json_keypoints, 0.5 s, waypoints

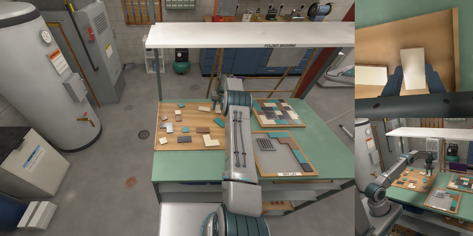R 760 -107 28, 0 0 -100, -7 -100 0, 38. Base. Camera 4 151 717, 69 1 -72, 2 -100 0
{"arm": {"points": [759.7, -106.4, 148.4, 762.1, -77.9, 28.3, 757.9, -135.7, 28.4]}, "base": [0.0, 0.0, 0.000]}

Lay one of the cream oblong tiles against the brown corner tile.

{"arm": {"points": [721.4, -147.4, 181.9, 721.5, -136.9, 62.0, 720.4, -156.8, 61.9]}, "base": [0.2, 0.0, 0.000]}
